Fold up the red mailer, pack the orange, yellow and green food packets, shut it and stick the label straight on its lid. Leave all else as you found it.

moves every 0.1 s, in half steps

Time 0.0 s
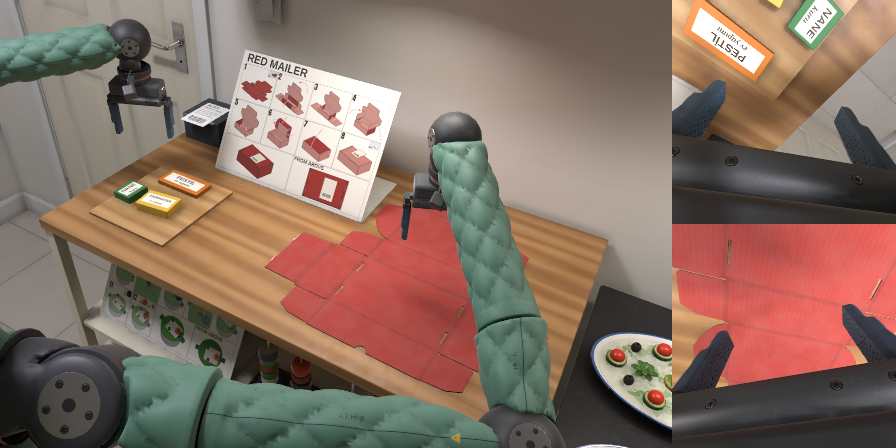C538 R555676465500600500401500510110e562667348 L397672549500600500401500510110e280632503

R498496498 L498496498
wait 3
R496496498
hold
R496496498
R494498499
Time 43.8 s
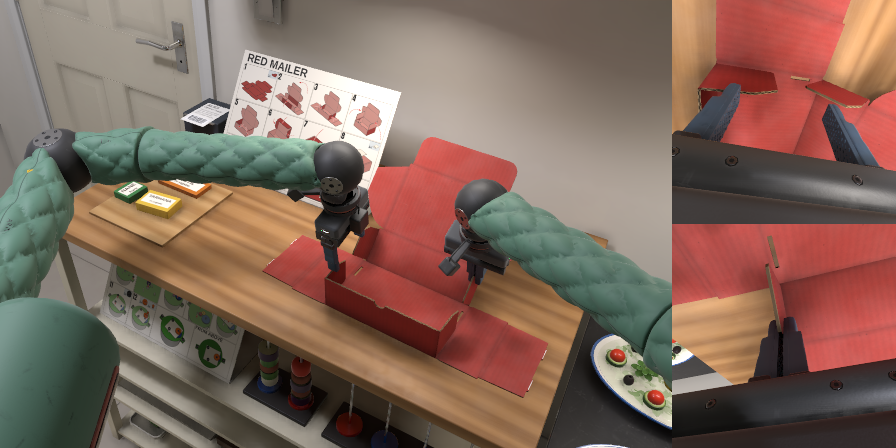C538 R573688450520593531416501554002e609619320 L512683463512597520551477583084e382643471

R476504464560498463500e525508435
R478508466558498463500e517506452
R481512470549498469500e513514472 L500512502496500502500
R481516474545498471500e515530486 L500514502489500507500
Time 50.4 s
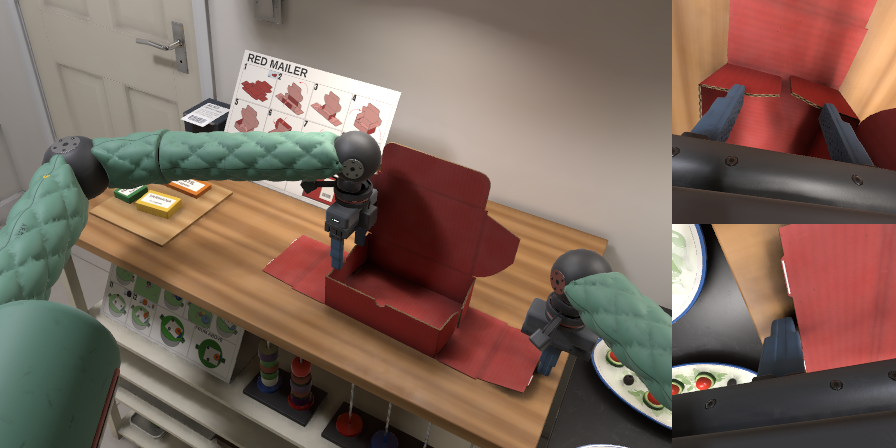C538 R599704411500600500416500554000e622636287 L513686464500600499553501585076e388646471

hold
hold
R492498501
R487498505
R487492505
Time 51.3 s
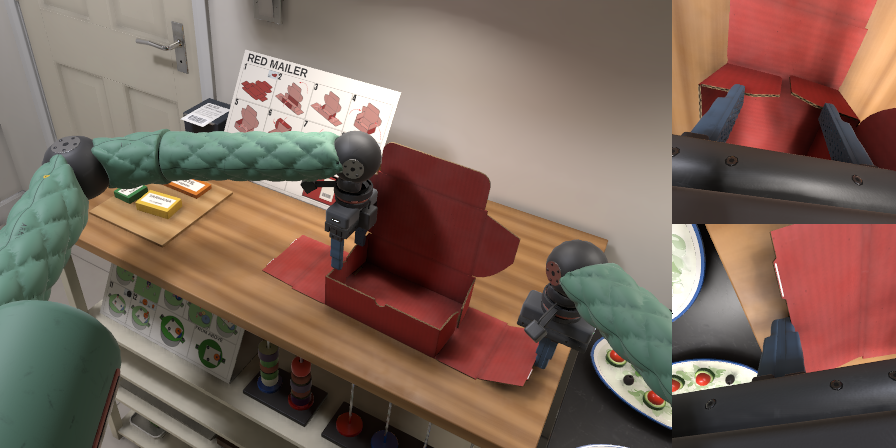C538 R596700413500600500416500554000e621634289 L513686464500600499553501585076e388646471

R473460515
R470466517e491480531
R466474520e492484535
R460482524e492490539
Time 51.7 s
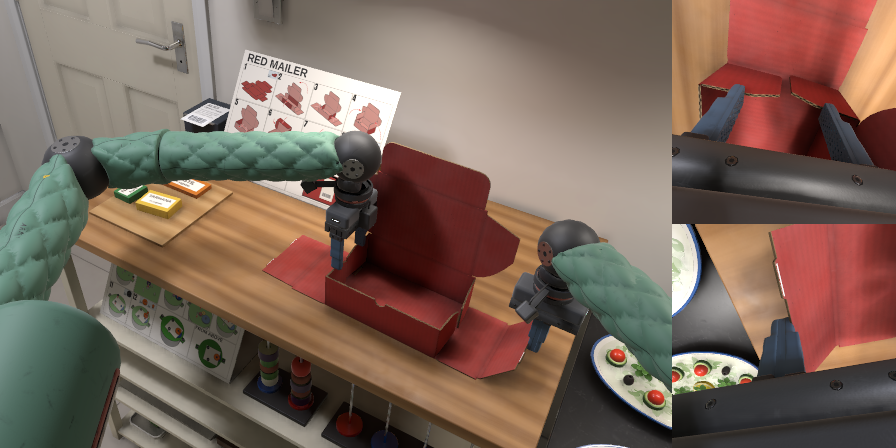C538 R592693416500600500416500554000e620630293 L513686464500600499553501585076e388646471

R456488525502500502512
R462484522509500513500
R472472517519500524540
R480462518529502525500
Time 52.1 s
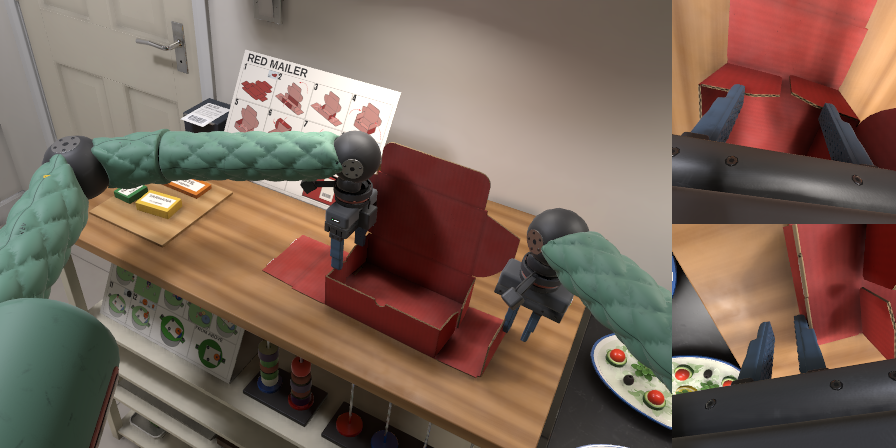C538 R585689420492599506417490554032e620631294 L513686464500600499553501585076e388646471

R480456522538504518535
R473458531543506509500e506514467
R462468536545510503500
R442482543546514499500
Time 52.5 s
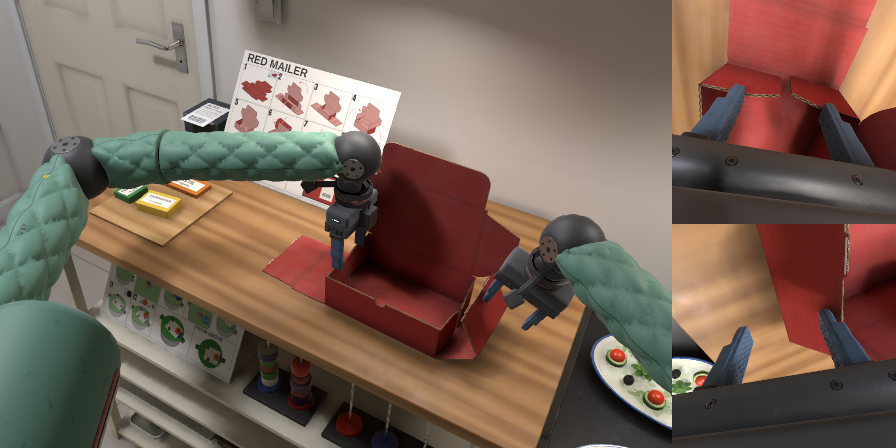C538 R579682426485593535420468551067e622634286 L513686464500600499553501585076e388646471

R429494546546516497500
R428508544537514492500
R434518537529514489493e496500539
R445524530517508490500e495498545
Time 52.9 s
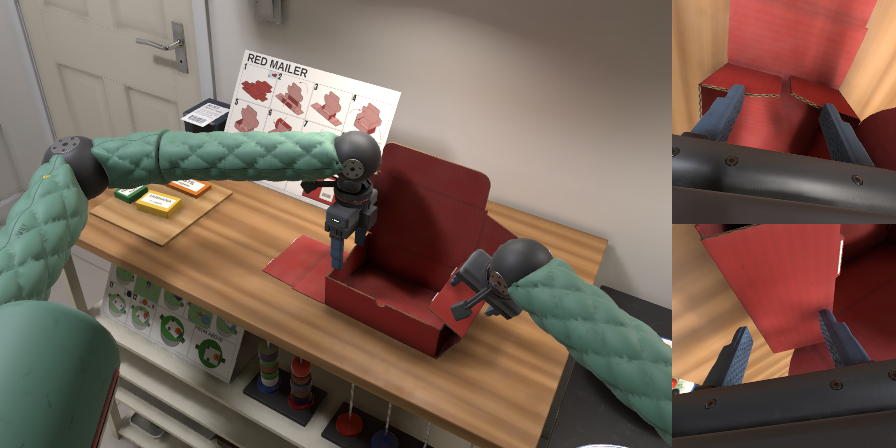C538 R566683435494580560424458550067e622636288 L513686464500600499553501585076e388646471

R460522522506502495484e495504545
R477524513497500494500e493500543
R489522505491500487493
R496520500488500479500
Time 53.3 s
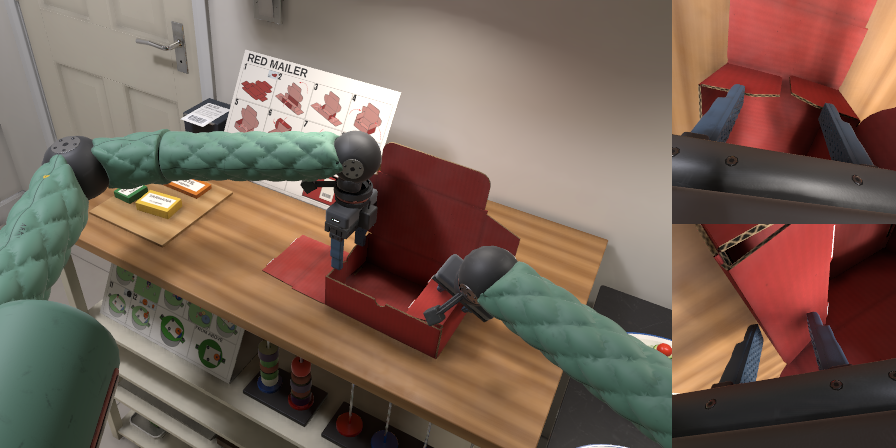C538 R561687438500580560422462550045e620634295 L513686464500600499553501585076e388646471

R498524500483500478490
R502526498483500478500
R500524498483500478490
R506522495483500478500
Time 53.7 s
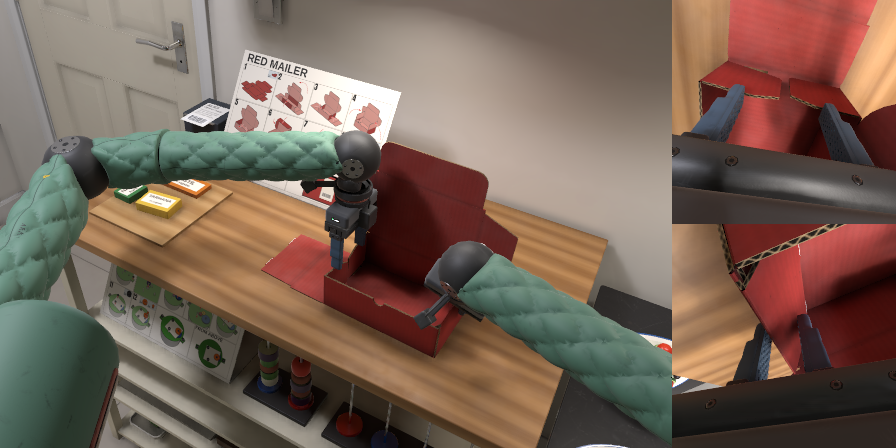C538 R561692438514585551418481554026e618630302 L513686464500600499553501585076e388646471

R506518495485500477490
R509514493486500481487e488484534
R509516493488500485490e489488529
R509522493493500491495e494502521
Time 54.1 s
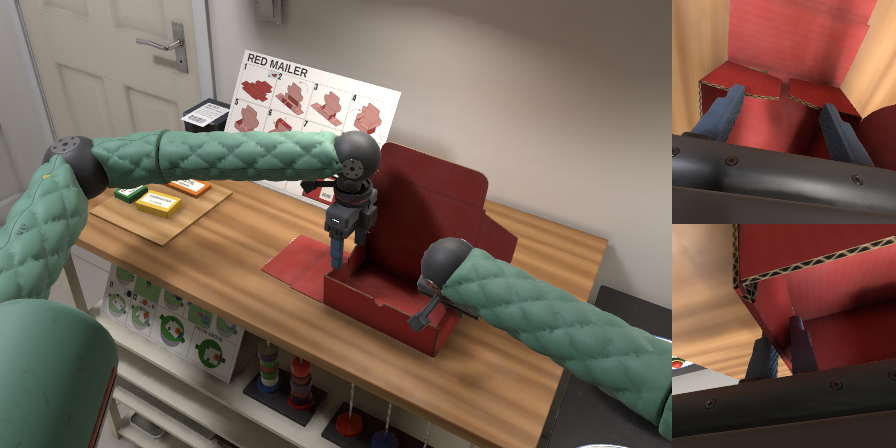C538 R563694437526586544416497554012e615625308 L513686464500600499553501585076e389646471

R508532495497500494497e500516516
R506538495500500498500e503524512
R506534497e503520510
R504532498
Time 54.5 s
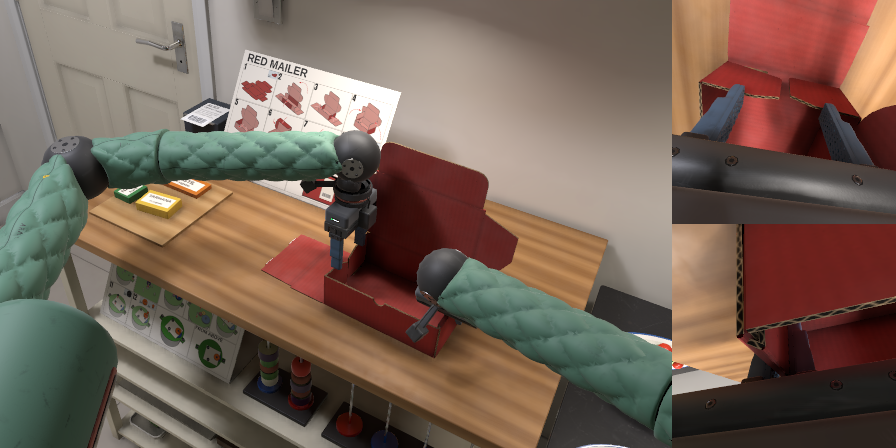C538 R563699436528585544416499554010e616627309 L513686464500600499553501585076e388646471

R504528498
R504530498
R504532498
hold
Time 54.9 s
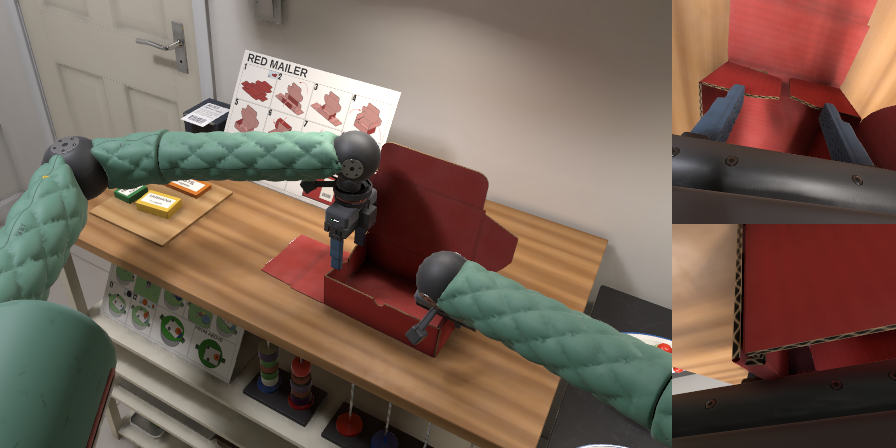C538 R563701436527586543416500554010e616628309 L513686464500600499553501585076e389646471

hold
hold
R506520501 L485488508500488502460
R506518501 L466464520500474502460
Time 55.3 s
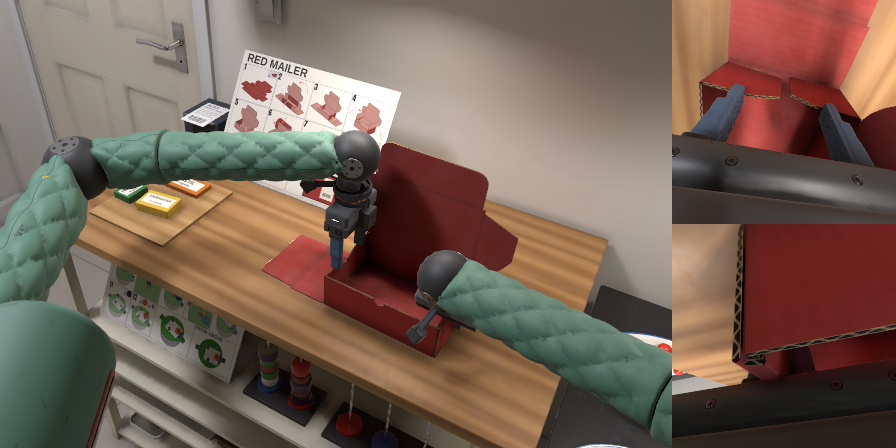C538 R563701436526587542416500554009e616628310 L512686465499600499550501586070e388646471

R506516501 L442464539500446500460
L423478551502420500460e429494498
L412498558502408500470e417498495
L412506558500406500500e421500493
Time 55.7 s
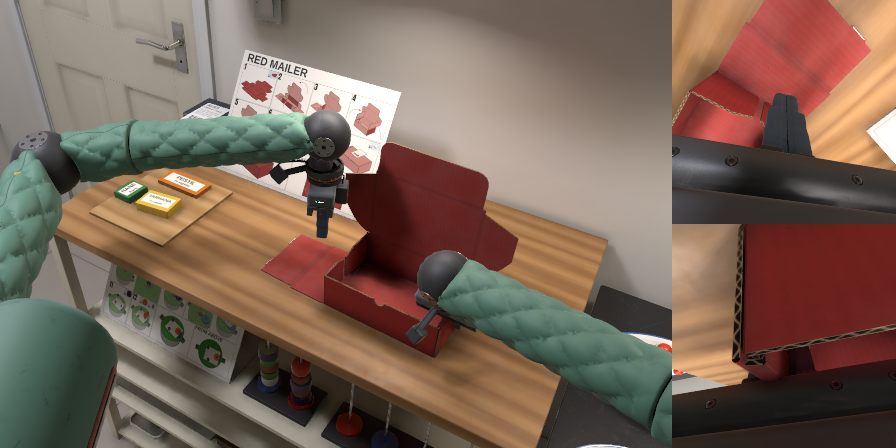C538 R563701436526587542416499554009e616628309 L498681474500600500503500600000e374644470

L412514558500404500500e421506491
L419518553500406500500
L429538548502404500500
L446560536502410502500
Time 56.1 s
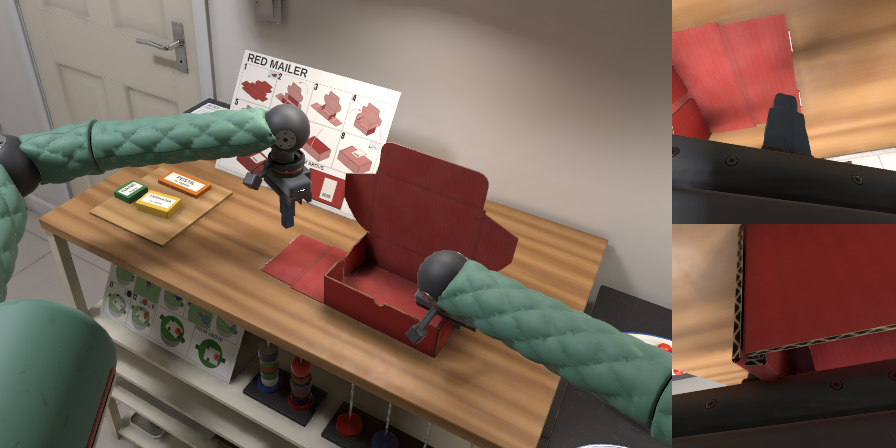C538 R563701436526587542416500554009e616628309 L481687486501600500439501579000e357646468

L470566519500432502500e478528498
L490556505500460500500e498524502
L502532498e508512503
L502510498500496500500e510506503
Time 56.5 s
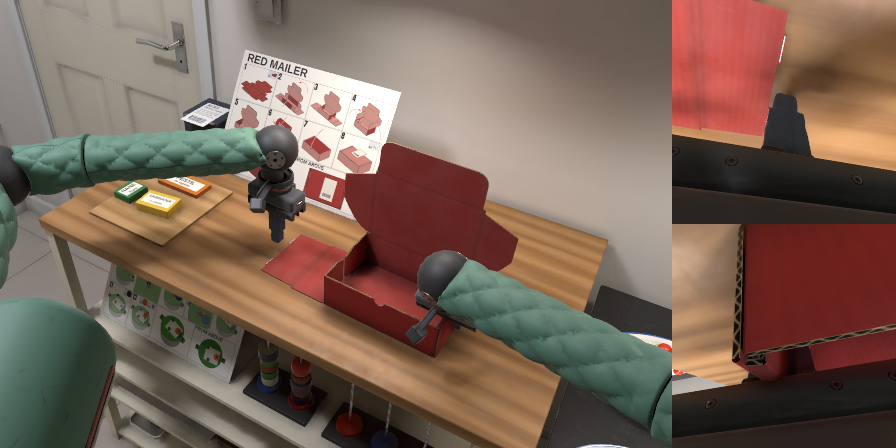C538 R563701436526587542416500554009e616628309 L477698489500600500416500554000e353650468

Le510506503
hold
hold
hold
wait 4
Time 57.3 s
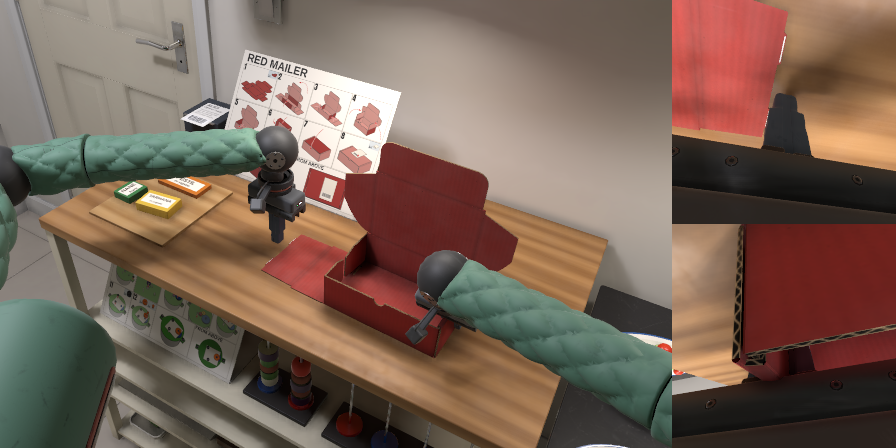C538 R563701436526587542416500554009e616628309 L477698489500600500416500554000e353650468

L500512500
L500528500
L500532498
L502522498
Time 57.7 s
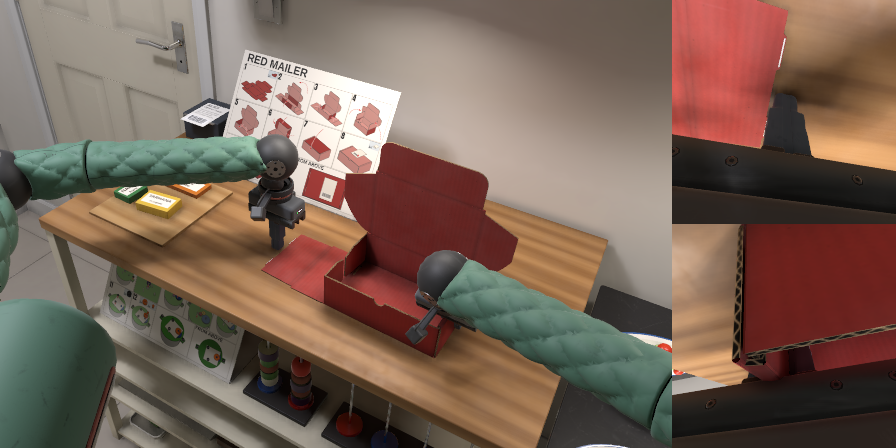C538 R563701436526587542416500554009e616628309 L477704489500600500416500554000e353652468

L502510498
L502502496
L507498493
L515496488
